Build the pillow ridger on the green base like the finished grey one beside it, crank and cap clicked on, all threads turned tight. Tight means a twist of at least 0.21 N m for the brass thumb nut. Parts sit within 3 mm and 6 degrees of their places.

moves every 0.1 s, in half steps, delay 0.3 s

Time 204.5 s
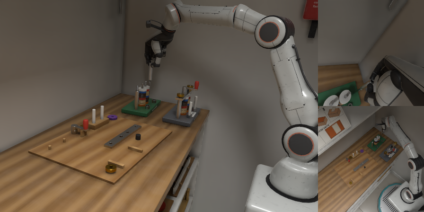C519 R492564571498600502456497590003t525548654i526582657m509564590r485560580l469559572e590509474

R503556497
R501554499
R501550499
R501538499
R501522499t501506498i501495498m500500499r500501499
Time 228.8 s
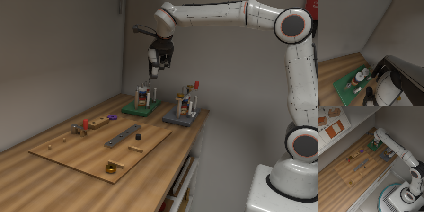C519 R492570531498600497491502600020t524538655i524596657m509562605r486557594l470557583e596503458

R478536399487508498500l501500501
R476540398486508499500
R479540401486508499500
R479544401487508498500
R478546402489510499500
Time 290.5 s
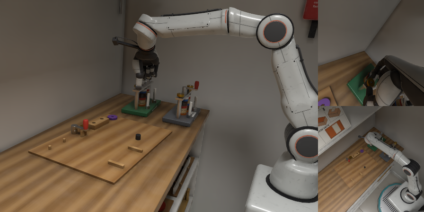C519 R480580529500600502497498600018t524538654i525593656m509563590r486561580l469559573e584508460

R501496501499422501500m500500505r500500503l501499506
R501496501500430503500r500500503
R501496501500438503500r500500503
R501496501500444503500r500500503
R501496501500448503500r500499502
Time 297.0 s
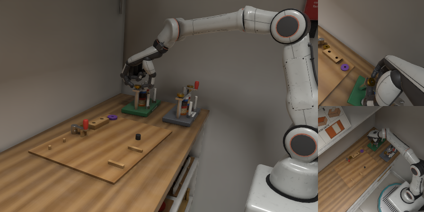C519 R479580530501600503404500530018t524539654i524595657m509562606r486557594l470555585e596504464

R500498497497428500500
R501498499497422500500
R500498497496420498500t501504500i501495499
R501500499497426497500t501505500
R501500499497434497500i501495500
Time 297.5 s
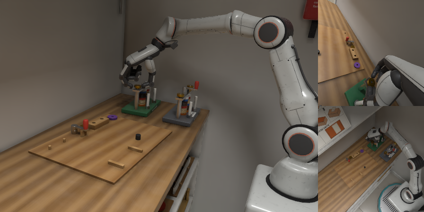C519 R479580530500600503407501463018t524539654i524595657m509562606r486557594l470555585e585513479

R500498497497452497500t499498500i500495500
R500500497497476497500t499499499i500498499m500500499
R503500497497494497500t500503498i501496498m500500496r500500496l500501497
R504500499499506499500t501508497i501495497m500499495l501500496
R503498500499528499500t501505498i501497498m500500495r500500496l501501496
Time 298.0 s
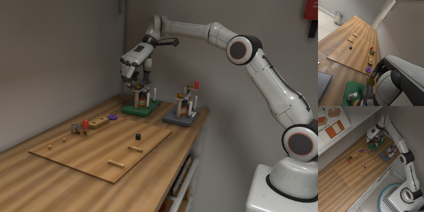C519 R478580529499600503441502420013t525542655i525590657m509562606r486557594l470555585e572528490

R503498500499552501500i500496499m500500495r500500496l501501496
R503496500500566503500t501505498i501496498m500500496r500500496
R504496499503574503500t501506499i501495498m500500496r500501496l500501497
R504498499503580503500m500500496r500501496l500501497
R504496499503578503500t501507498i501493498m500500496r500501496l500501497
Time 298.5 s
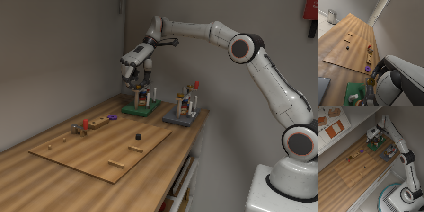C519 R479581530501600501424501436011t524542653i525589656m509562598r486557588l470557579e579519484

R503496500503572503500t501508498m500500496r500501496l500501497
R504496499504566504500m500501496r499501497l500501497
R504498499504562504500
R504498499504558502500i501492497m500502498r499502498l500501498
R504498499503554500500
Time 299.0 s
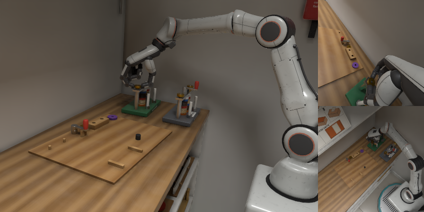C519 R479581530501600500400501495011t524543654i525588656m509562592r486558583l469558575e591508472

R503498497503552500500
R501498499504550502500
R503498500504550502500
R504498499503552500500
R503498497501558499500
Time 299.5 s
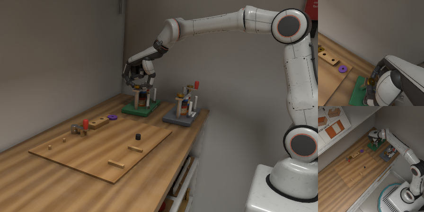C519 R479581530500600500412500548011t524543654i525589656m509564589r485560580l469560572e597503462

R503498497501564499500
R504498499503574500500
R504498499503586500500
R503496500501574499500t501504499i501496499
R503498500501540499500t499500500i500500501
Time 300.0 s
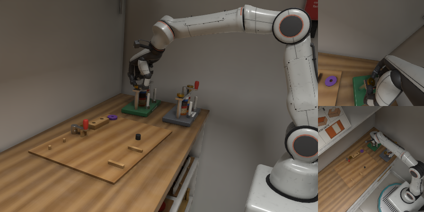C519 R480581530500600500449499586012t524543654i525588656m509564589r485560580l469560572e594504459

R503498500501514499500t500499500i500501500
Ri499502499
Rt500499499i500502499
R503498500499500499500t500498500i500503500
Rt500497500
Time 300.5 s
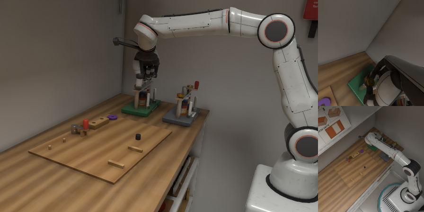C519 R480580529499600502497498600014t524541655i525589657m509564589r485560580l469560572e584508460

Rt500498500
R503500500500498500500t500499500i499502500m500499503r501499502l500499502
R501500499500492500500t500501500m500499508r501499505l500498505
R501500499500472500500m500499508r501499505l501496506
R501498501500438500500m500500509r500498509l500499505
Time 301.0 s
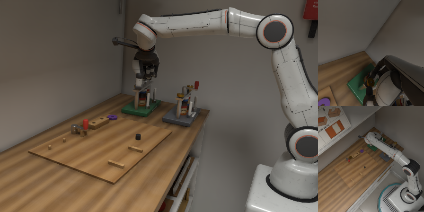C519 R480580529500600502497498600018t524538654i525592657m509564589r485560580l469560572e583508460

R503496503500418500500m500499508l500501505
R503496503499422501500m500499507r499499506l501501504
R501496501499432501500l501500502
R500496500500442503500r500500503l501499502
R501496501500446503500
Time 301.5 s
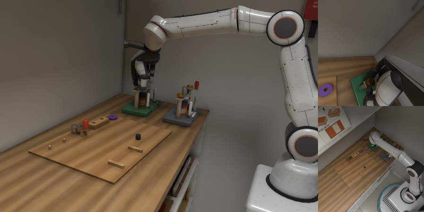C519 R480581530501600502458499591018t524539654i524594657m509562601r486557590l468557580e592504459

R501496501499448501500r500500501
R501496501499450501500l500499501
R500498500499450501500
R500496500497448503500l501499501
R500496500497446503500
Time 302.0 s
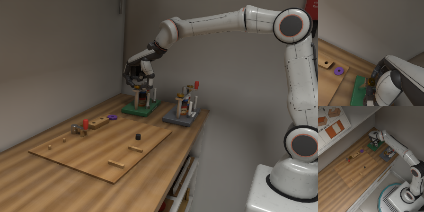C519 R479581530501600502413500549017t524539654i524594657m509562605r486557594l470557583e597503462

R500496500499442501500
R501498499497438500500
R501498499497432500500
R499498499497426500500
R499498499497422500500i500499500
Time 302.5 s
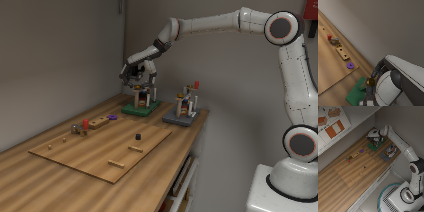C519 R479581530500600503400500504017t524539654i524594657m509562605r486557594l470555584e593506469

R501500499497424497500t500505500i501495500
R503500497497428497500
R500498497497440497500i500495500
R500498497497464497500t500497500i500498500
R500500497497484497500t499500499i500497499r500500499
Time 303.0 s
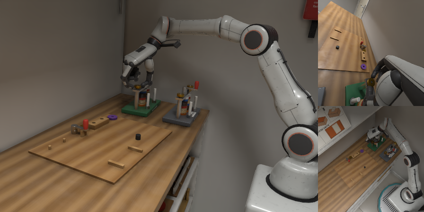C519 R479580530499600503421501439016t524540654i524593657m509562605r486557594l470555584e580518484

R503500497497498497500t500504498i501495497m500500496r500500496l500501497
R503500497499514499500t500508497i501493496l501500496
R503498500500538500500m500500495r500500496l501501496
R503496500499556501500t501508498i501493498m500500495r500500496l501501496
R503496500500570503500r500500496
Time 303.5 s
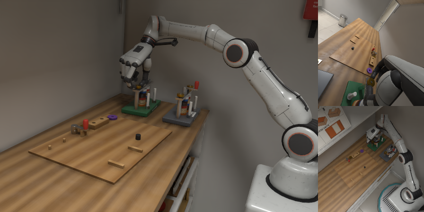C519 R478581529500600502443502418013t524541654i525589656m509562604r486557593l470556583e571529491

R503496500503578503500m500500496r500501496l500501497
R504496499503578503500m500500496r500501496l500501497
R504498499503574503500
R504498499504570504500t502508497m500500496r499501496l500501497
R504498499504566504500
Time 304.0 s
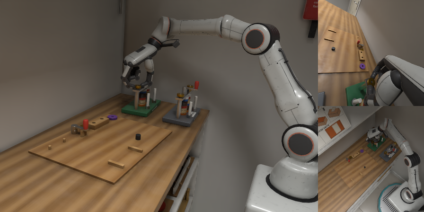C519 R479581530501600501409502459011t524543654i525588656m509562596r486557586l470557577e584514479

R504498499503560503500m500501497r500501497l500501498
R504498499504556502500m500502498r500502498
R504498499504554502500
R504498499503552500500
R504496499503550500500t501507498r499502499
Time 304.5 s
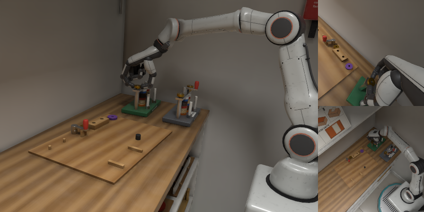C519 R479581530500600500404500528011t524543654i525588656m509562590r486558581l469559573e596504464

R504496499503552500500
R503498497503554500500
R503498497503560500500
R504498499501566499500
R504498499501578499500
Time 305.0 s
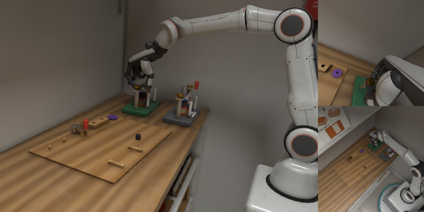C519 R480581530500600501429499571011t524543654i525588656m509564590r485561579l469559573e597503460

R504496499503584500500t501506498i501494497
R503496500503562500500t500502499i500498499
R503498500501530499500t500500499i500501500
Rt500499500i500502500
Rt500499500i500502500
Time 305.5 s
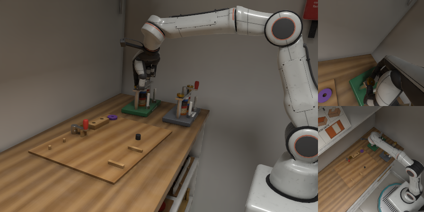C519 R480581529499600502490498599012t524543654i525588656m509564590r485561579l469559573e585507460

R503498500499500499500t500498500i500503500
Rt500497500i500503500
hold
Rt500499500i499502500m500499502r500499502l500499502
R500498500500496500500t500501500m500499508l500500504
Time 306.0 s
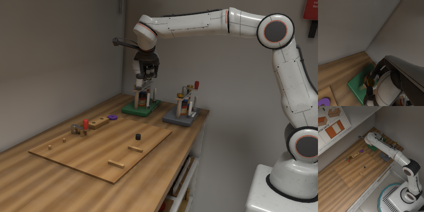C519 R480581529500600502497498600016t524540654i525591656m509564590r485561579l469559573e584508460

R500500500500488500500m500499508r500497508l501497507
R503500500500458500500m500500509r500498506l501499504
R501498501500426500500m499500508l502497505
R501496501500420500500r500500503l501498504
R501496501499428501500r500500503l501498504
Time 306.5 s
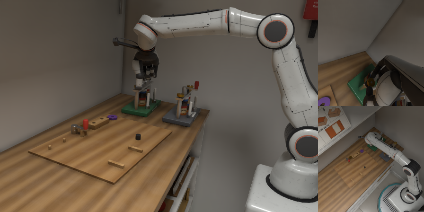C519 R480581529500600502488499599018t524539654i524594657m509562597r486558585l469557578e587506460

R501496501499436501500m500500502r500500503
R501494501500442503500r500500503l500501502
R501496499500448503500r500500503
R503496500499448501500r500500503
R501498501499450501500
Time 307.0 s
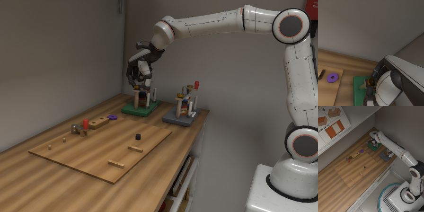C519 R480581530502600502432500573018t524539654i524594657m508562604r486558590l470555583e596503460

R501498501497448503500l501500500
R500496500497446503500
R500496500499444501500
R500498500499440501500
R499498499497436500500
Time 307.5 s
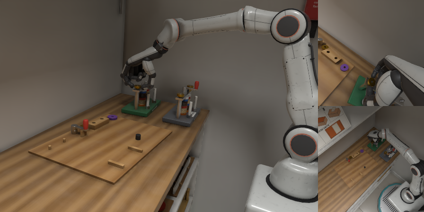C519 R479581530501600502405500532018t524539654i524594657m509562605r486557594l469556585e596504464

R499498499496430498500
R501498499496424498500
R501498499497422500500t500502501i500497500
R501498499499426499500t501505500i501495500
R500500497497430497500i501495500
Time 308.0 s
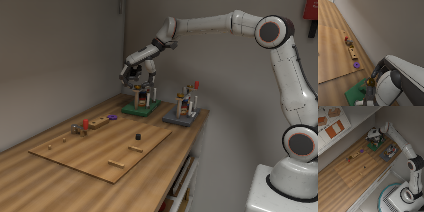C519 R479581530500600503404501473018t524539654i524594657m509562605r486557594l470556585e588510475

R500500494496448496500t500499500i501495500
R500500497496472496500i500499500
Rt499502499i500497498m500500499r500500498l500500499
R503500497499504499500t500506498i500494497m500500495r500500496l501500496
R503498497500524500500t501507497i501493496r500500496
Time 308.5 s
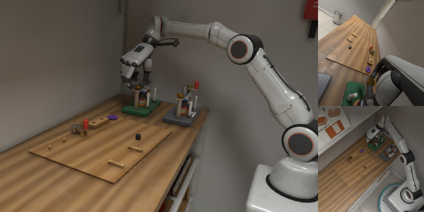C519 R478581529499600503441502419013t525541655i525590657m509562605r486557594l470556585e571529491

R503498500499546501500i501494497m500500495r500500496l501501496
R503496500500562503500t501508498i501493498m500500496r500500496l501501496
R503496500501574501500m500500496r500501496
R504496499503580503500t501508498m500500496r500501496l500501497
R504498499503576503500m500500496r500501496l500501497
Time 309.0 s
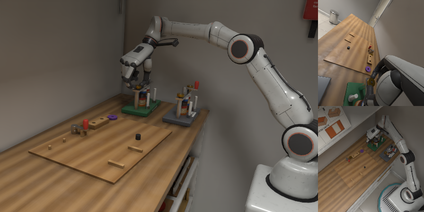C519 R478581529500600501429501429011t524542654i525588655m509562600r486557589l470556580e575523488

R504498499503572503500m500500496r500501496l500501497
R504498499504568504500m500500496r499501496l500501497
R504498499504564504500
R504498499504558502500m500501497r499502498l500501498
R504498499503556500500
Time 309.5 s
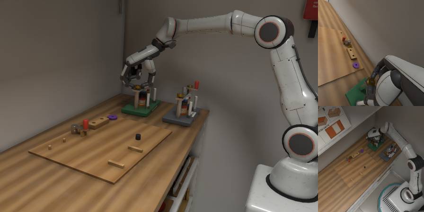C519 R479581530501600500400501492011t524543654i525588656m509562593r486558583l470558575e590508472

R504498499503554500500
R504498499504552502500
R504498499504550502500
R504498499503552500500
R503498497501556499500
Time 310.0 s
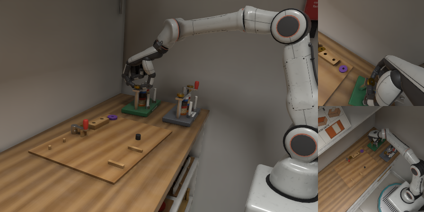C519 R479581530500600500411500546011t524543654i525588656m509563589r485560580l469559572e597503463

R503498497501562499500
R504498499503572500500
R504498499503584500500
R504496499503576500500t501504498i501495498
R501498499501548499500t500501500i500499500
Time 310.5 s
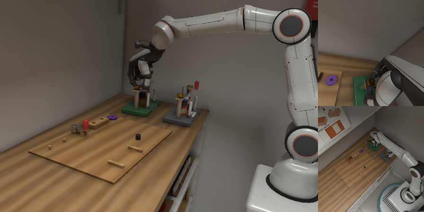C519 R480581530500600500453499588011t524543654i525588657m509563589r485560580l469559572e593504459

R503498500500520497500t500499500i500501500
Rt500499500i500502500
R503498500t500498500i500502500
Rt500498500i500503500
Rt500497500
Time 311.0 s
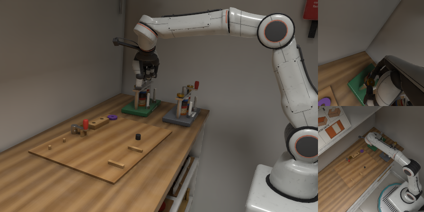C519 R480581529499600502497498600013t524541655i525589657m509563589r485560580l469559572e584508460

Ri500503500m500500501r500500501l500500501
Rt500500499i499502500m500499508r500498506l500499502
R501498499500498500500t500501500r500498505l501497507
R503498500500492500500m500500509r501498510l500498504
R501498501500464500500m500500508r500499507l501498507
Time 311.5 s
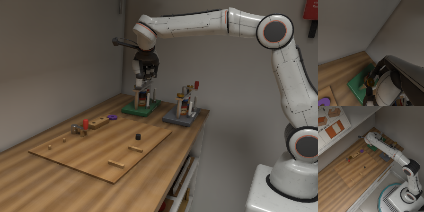C519 R480581529500600502497498600019t524538654i525594657m509563591r486559582l468559573e583508460

R501498501500432500500m500500507r500499506l501499506
R501496501500420500500m500500505r500500503
R501496501499424501500r500500502
R501498501499434501500l501500501
R501496501500442503500
